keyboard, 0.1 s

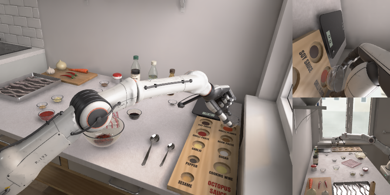R 399 496 854, 68 70 -21, 31 -1 95, 51, tips 21 17 176, 22 115 178, 9 64 89, -15 61 79, -31 59 72. Base. Camera 568, 2 44 90, 100 -5 0

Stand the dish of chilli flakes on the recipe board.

> d1 f4 x15
